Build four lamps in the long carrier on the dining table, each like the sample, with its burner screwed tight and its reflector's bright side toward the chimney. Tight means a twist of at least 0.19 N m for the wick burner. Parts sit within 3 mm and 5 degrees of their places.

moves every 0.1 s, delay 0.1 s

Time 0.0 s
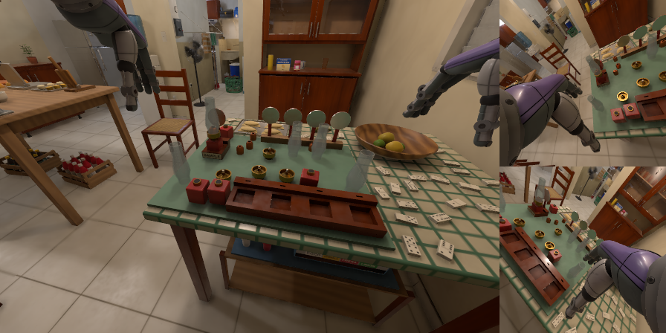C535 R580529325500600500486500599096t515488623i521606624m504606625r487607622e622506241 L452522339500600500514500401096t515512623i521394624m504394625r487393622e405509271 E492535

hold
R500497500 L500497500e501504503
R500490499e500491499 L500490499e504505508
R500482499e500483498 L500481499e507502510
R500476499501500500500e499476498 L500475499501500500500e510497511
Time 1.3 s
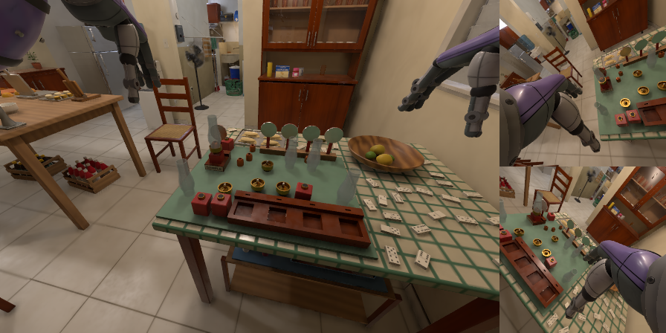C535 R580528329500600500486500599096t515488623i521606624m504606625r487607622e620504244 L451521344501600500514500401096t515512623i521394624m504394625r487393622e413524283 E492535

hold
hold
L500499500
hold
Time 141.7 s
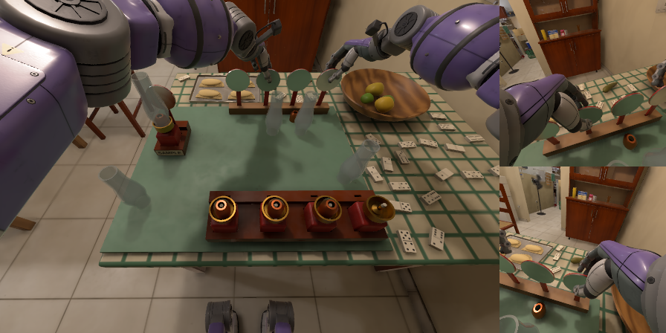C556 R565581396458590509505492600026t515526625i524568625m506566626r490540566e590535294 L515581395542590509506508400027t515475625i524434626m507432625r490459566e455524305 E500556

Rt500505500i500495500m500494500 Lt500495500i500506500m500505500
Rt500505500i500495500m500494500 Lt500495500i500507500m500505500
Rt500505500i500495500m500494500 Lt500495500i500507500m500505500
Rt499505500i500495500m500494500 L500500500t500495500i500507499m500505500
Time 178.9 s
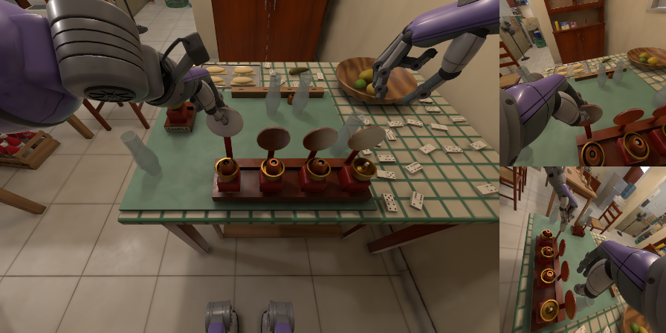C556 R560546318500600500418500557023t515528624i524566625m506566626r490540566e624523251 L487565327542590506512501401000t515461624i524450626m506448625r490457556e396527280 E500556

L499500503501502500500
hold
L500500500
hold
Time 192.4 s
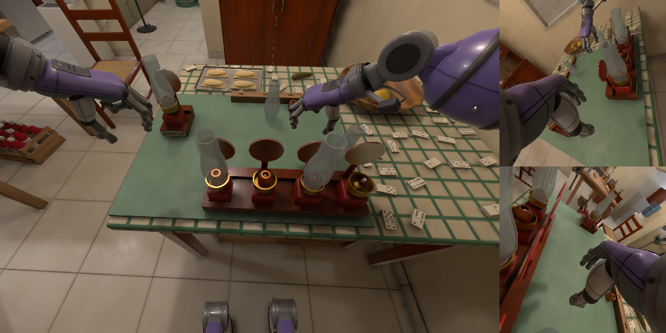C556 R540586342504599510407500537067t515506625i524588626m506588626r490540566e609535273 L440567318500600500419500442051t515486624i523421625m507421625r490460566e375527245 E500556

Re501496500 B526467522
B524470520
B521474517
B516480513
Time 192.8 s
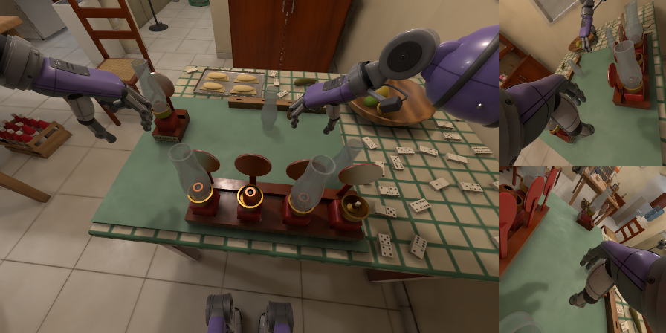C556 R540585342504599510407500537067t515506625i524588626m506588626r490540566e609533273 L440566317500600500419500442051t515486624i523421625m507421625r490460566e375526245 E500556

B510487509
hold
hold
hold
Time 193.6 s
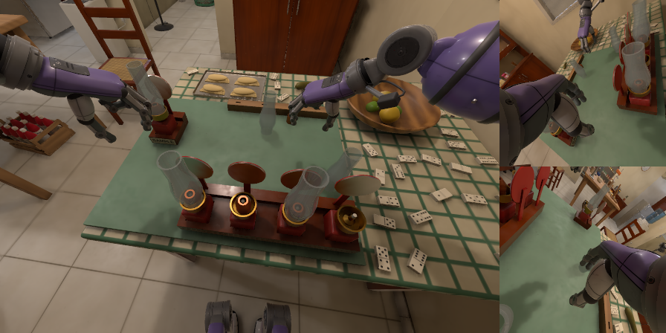C556 R540585344504599511407500536067t515506625i524588626m506588626r490540566e610534277 L440566317500600500419500442051t515486624i523421625m507421625r490460566e377526245 E500556

R497491545505496498500
R498494555506496498500e468500530
R499502559506496498500e461502532
R498511558507496498500e455508532
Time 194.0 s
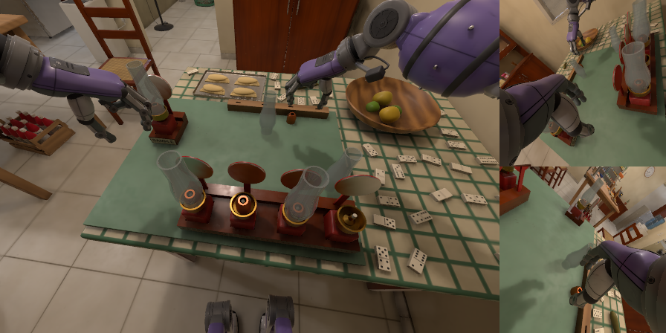C556 R540582365506598518405500531067t515506625i524588626m506588626r490540566e600534287 L440566317500600500419500442051t515486624i523421625m507421625r490460566e377526245 E500556

R498526549506496498500e455515525
R498539536504497499500e458519519
R500542521503499499500
R501540511
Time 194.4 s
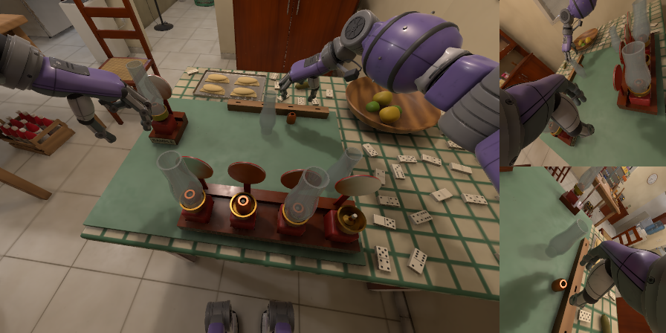C556 R539593383506597524403500526067t515506625i524588626m506588626r490540566e581539298 L440566317500600500419500442051t515486624i523421625m507421625r490460566e377526245 E500556

R501530504
R500519501
R500508500
hold
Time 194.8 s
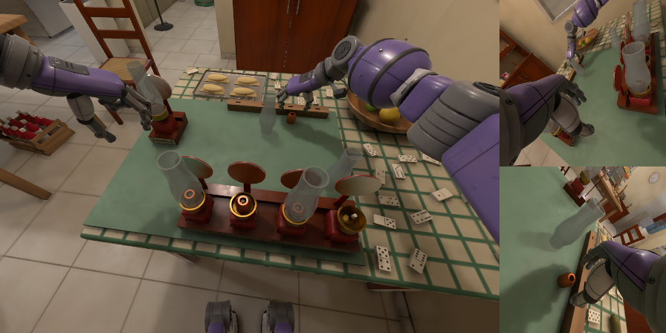C556 R539604385507597525403500526067t515506625i524588626m506588626r490540566e575545299 L440566317500600500419500442051t515486624i523421625m507421625r490460566e377526245 E500556

R500500500
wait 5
R499500499
hold
R500500500
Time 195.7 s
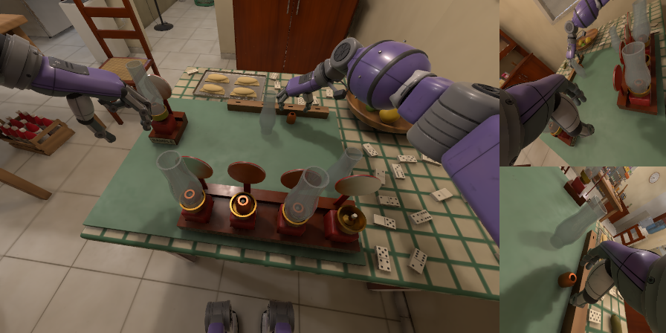C556 R539604385507597525403500526067t515506625i524588626m506588626r490540566e575546299 L440566317500600500419500442051t515486624i523421625m507421625r490460566e377526245 E500556

hold
R499505498t500505500i500495500m500494500
R499513495t500510500i500490500m500489500
R499518494t500511500i500489500m500488500
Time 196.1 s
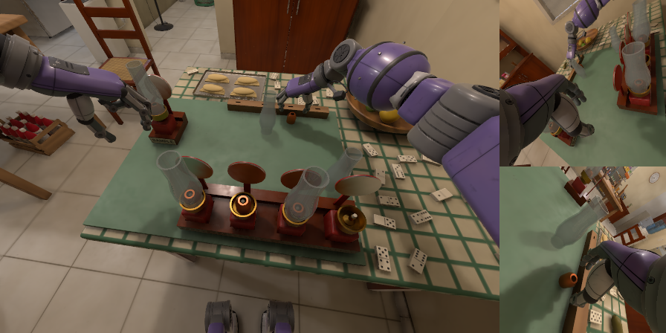C556 R539606384507597525403500526062t515508625i524585626m506585626r490540566e575546299 L440566317500600500419500442051t515486624i523421625m507421625r490460566e377526245 E500556

R499515496t500510500i500488500m500488500
R499510498t500510500i500488500m500487500
Rt500510500i500487500m500487500
R500501500t500510500i500494500m500494500
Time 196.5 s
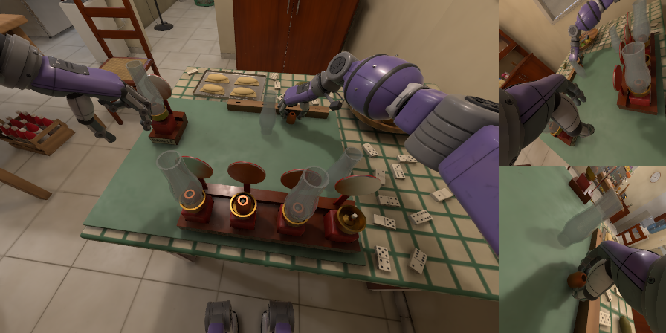C556 R538611383507597525403500526033t515521625i524570626m506569626r490540566e576549298 L440566317500600500419500442051t515486624i523421625m507421625r490460566e377526245 E500556

Rt500504500i500496500
Rt501506498i499497499m500497498r500500499
Rt501512497i499493498m500493497r500500497
R500497500t502517495i499491497m500491496
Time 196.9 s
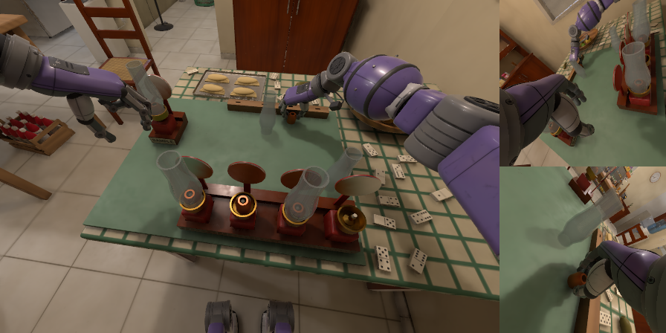C556 R538611383507597525403500526027t515524625i524566626m506566626r490540566e575549298 L440566317500600500419500442051t515486624i523421625m507421625r490460566e377526245 E500556

R500491499r500500497
R501483493500497500500t502518495i499490497m500490497r500500497
R503476482500494500500
R505471468500490500500r500500497e541484482
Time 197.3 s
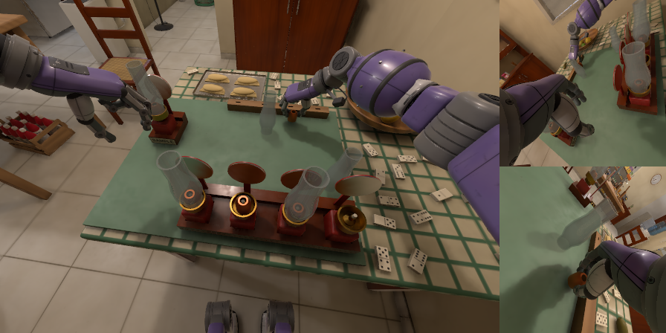C556 R538606381506597525403500523025t515525624i525565625m506564625r490540562e578548297 L440566317500600500419500442051t515486624i523421625m507421625r490460566e377526245 E500556

R507468455500486500500e546483477
R508466447500483500500r500501497e545484473
R509464443499482501500e542485470
R509465443499482501500e536487470
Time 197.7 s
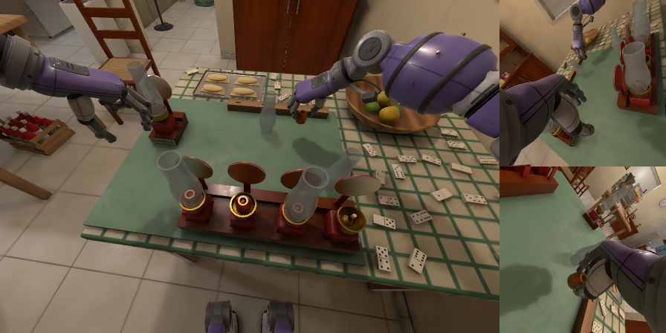C556 R541593362502596527400501503025t515525624i525565625m506564626r490541558e596542288 L440566317500600500419500442051t515486624i523421625m507421625r490460566e377526245 E500556

R509464442499481500500r500501498e531486471
R508464441499481500500e527484472
R508464442499481500500
R508465443499482500500r500501499
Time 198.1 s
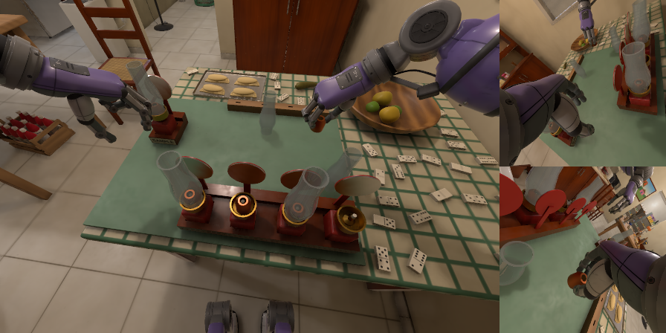C556 R545578338495596527403501477025t515525624i525565625m506564626r490542556e610535276 L440566317500600500419500442051t515486624i523421625m507421625r490460566e377526245 E500556

R509465443499482500500
R509466441498481500500
R509469440498480500500
R509476440499480500500e514490470
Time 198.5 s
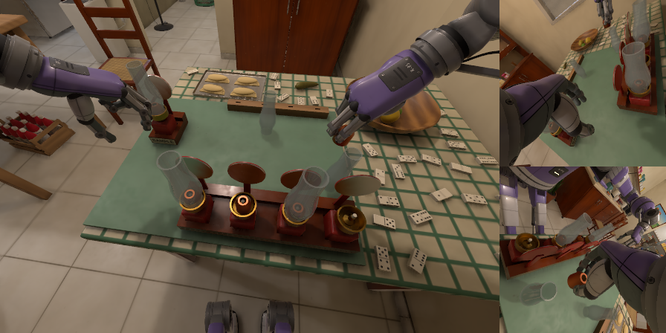C556 R548564314489596524412501453025t515525624i525565625m506564626r490543556e618531264 L440566317500600500419500442051t515486624i523421625m507421625r490460566e377526245 E500556

R509485439499480500500e514491467
R508502445499482501500
R506521455498485501500
R504534470498490500500
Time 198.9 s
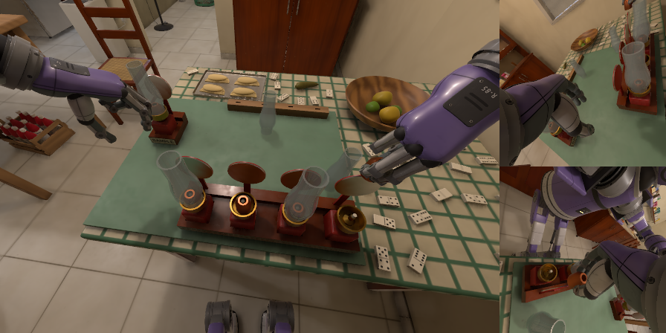C556 R552561290482596520427501432025t515525624i525565625m506564626r490543556e624528250 L440566317500600500419500442051t515486624i523421625m507421625r490460566e377526246 E500556

R503540484499494500500
R501535493
R500526497
R500514499
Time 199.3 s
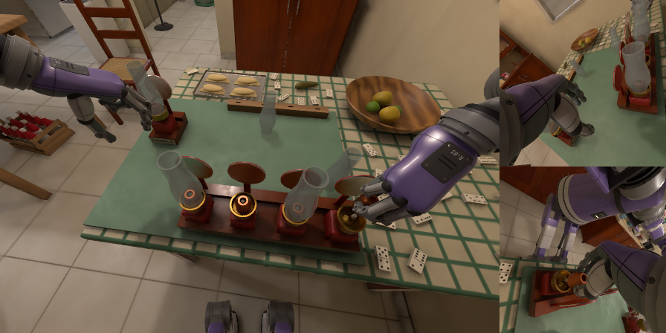C556 R552576284481597518432500426025t515525624i525565625m506564626r490543556e626530244 L440566317500600500419500442051t515486624i523421625m507421625r490460566e377526245 E500556

hold
hold
hold
R498500498499500500500
R496501495498501500500
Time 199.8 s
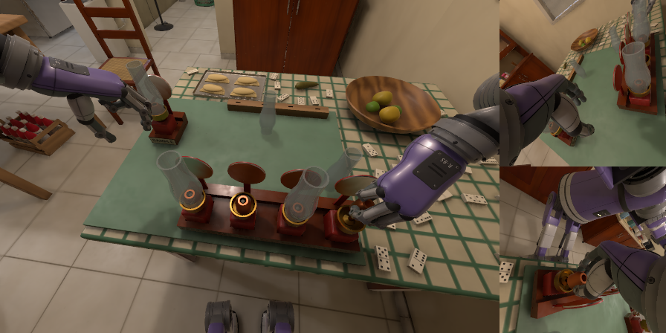C556 R552579284481597518432500426025t515525624i525565625m506564626r490543556e626531243 L440566317500600500419500442051t515486624i523421625m507421625r490460566e377526245 E500556

R496507496
R499513498
R500517500t503518495i497489497
R500517500
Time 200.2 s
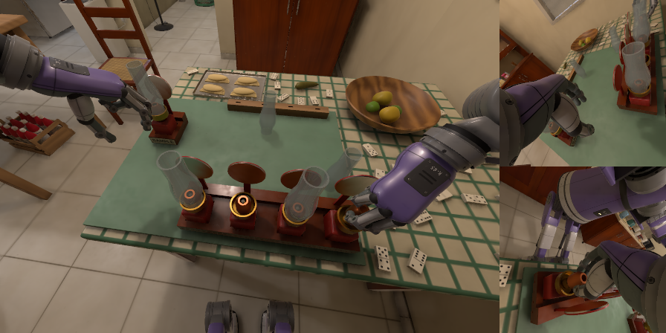C556 R551582282481597516432499427025t515525624i525565625m506564626r490543556e626531244 L440566317500600500419500442051t515486624i523421625m507421625r490460566e377526245 E500556

R500514500
R500511500
R500507500
R500504500
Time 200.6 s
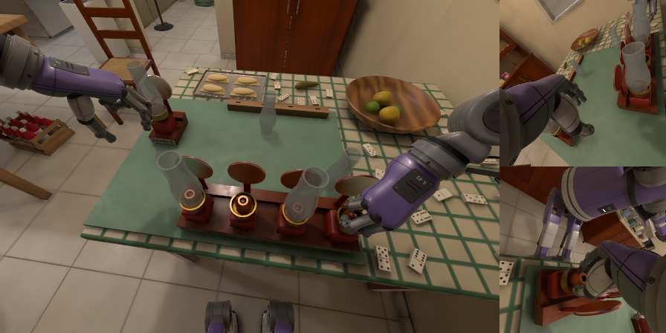C556 R551588282481597516432499427025t516525624i524565626m506564625r490543556e626533244 L440566317500600500419500442051t515486624i523421625m507421625r490460566e377526245 E500556

R500502500
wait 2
Rt500509498i499495498m500496498 L506500504t500505500i500494500m500494500
R500500500t501500500i500499500m500499500 L512500509t500511500i500489500m500489500
R500494500t500499500i500501500m500501500 L523501516500501500500
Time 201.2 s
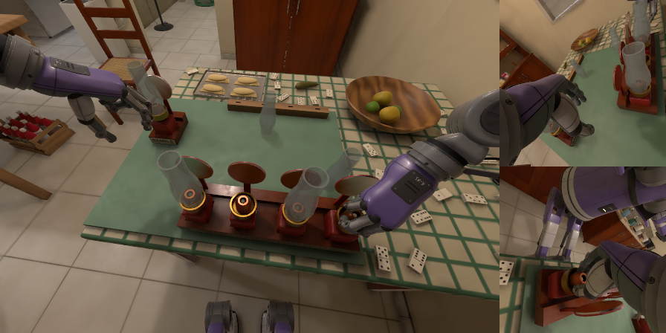C556 R551588282481597516432499427025t516525624i524565625m506564626r490543556e626533244 L441566318500600500419500442052t515487624i523420625m507420625r490460566e377526246 E500556

R501486500t500498500i500502500m500502500 L533501523
R503474501500501500500t500499500i500502500m500502500 L545502531500502500500
R508463503500504499500t500498500i500503500m500503500 L552502536500502500500e530496556
R522456508498514498500t499493500i500509500m500510500r500499504 L557502539500502500500e537496557
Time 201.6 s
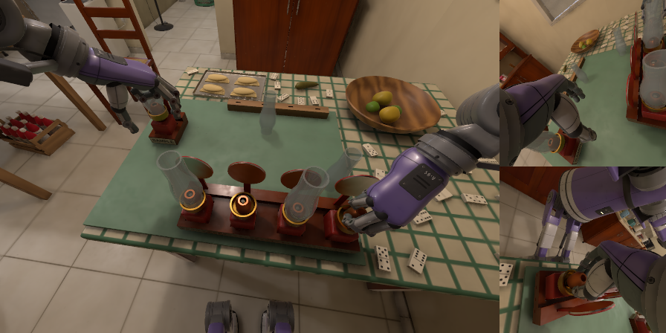C556 R552582282481597516431499427030t516522624i524568626m506566626r490543556e626532243 L454566327500600500418500443072t515497624i523410625m507410625r490460566e383526261 E500556

R535455514496524497500t499488500i500514500m500515500r500498506 L558502540501502500500e543496554
R541464522494535497500t499489500i500512500m500514500r500498508 L559502540501502500500e549498551
R538477531493543497500t499494500 L558502540501502500500e552498545
R523490538492547497500r500500504 L558503541501502500500e555500539
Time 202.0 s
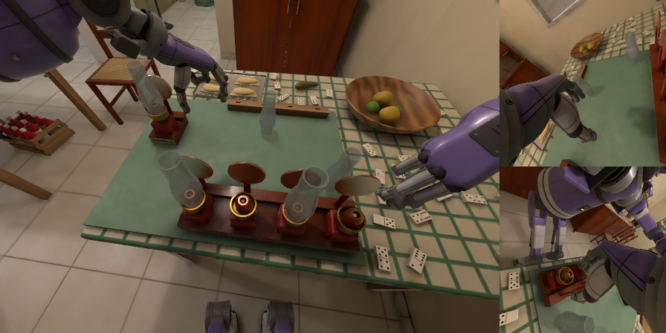C556 R564565288490598516412499452053t515512624i524580626m506580626r490541561e627527235 L477567344500600499416499446072t515497624i523410625m507410625r490460566e400525285 E500556

R504498543492548498500r500500502 L557502540501502500500e561501535
R483507547492547500500 L556502540e563502528
R470514547492544501500r500500501 L555505539501502499500e567503523
R468523537495533502500 L545511532
